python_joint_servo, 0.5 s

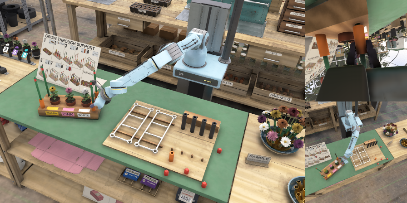R joints 3 76 -44 58 -9 34 -120, 727 -375 98, 18 -71 -68, 97 25 0, 22. Torso joints 571. Base. Camera 1701 329 1064, -73 -27 -63, -39 92 5
arm.servo_j([0.058, 1.325, -0.767, 1.005, -0.165, 0.596, -2.103])
arm.gripper.move(0.022)
torso.move(0.571)
base.move(0.000, 0.000, 0.000)

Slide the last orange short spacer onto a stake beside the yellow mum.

arm.servo_j([0.058, 1.336, -0.768, 1.002, -0.165, 0.590, -2.093])
arm.gripper.move(0.037)
